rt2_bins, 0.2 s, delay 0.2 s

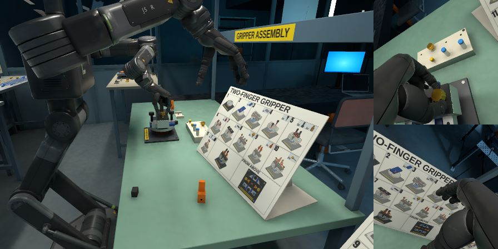R 511 -419 329, 0 0 -100, 100 0 0, 96, tips 15 -12 123, 21 106 124, 4 106 125, -13 107 122, -28 104 102. L 377 -66 138, 0 -1 -100, -97 -25 0, 8, tips 15 -31 124, 16 -65 125, 7 -45 62, -10 -43 56, -22 -42 51. Base. Camera 296 -995 429, 19 92 -35, 98 -20 0

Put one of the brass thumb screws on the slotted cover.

0 128 128 128 128 128 128 0 128 128 128 128 128 128 128 128 128 128 128 128 128 128 128 128 128 128 129 128 113 255 128 128 128 128 128 128 128 128 128 128 128 128 128 128 128 128 128 128
